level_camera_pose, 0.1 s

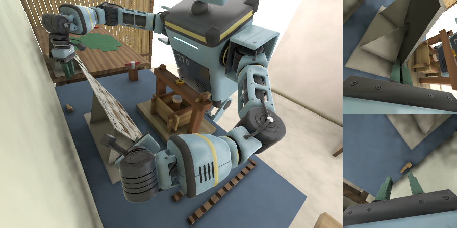R -436 390 680, 1 99 -12, 14 -12 -98, 40. L -66 408 322, -18 55 81, 70 -51 50, 3. Base. Camera 567, 7 65 76, 99 -11 0
R391598420501599488514488402040 L483602330482555581570449550003 B500500500

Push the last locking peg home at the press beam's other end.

R390601417499599487498487401040 L483602330483555581569448550000
